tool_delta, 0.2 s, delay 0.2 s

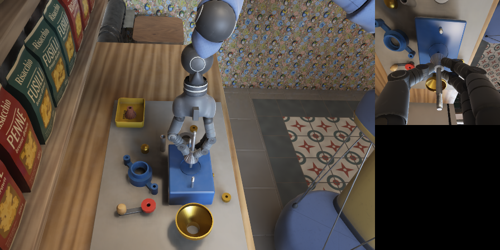R 59 678 561, 2 97 -25, 100 -1 5, 9, tips 0 -17 176, 15 16 178, -15 14 177. Camera 843, 5 72 69, 100 -7 0

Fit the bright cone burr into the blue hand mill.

R509499539502493500491t500510496i500489496m500492496
